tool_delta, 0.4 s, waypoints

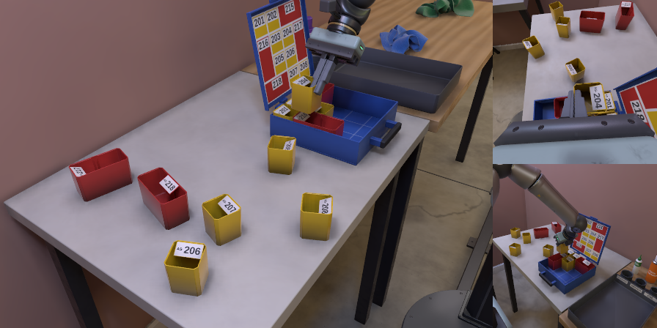R 137 397 846, -43 76 -49, -77 -2 64, 1. Camera 540, -2 57 82, 100 3 0

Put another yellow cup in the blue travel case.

R404499437505500495499
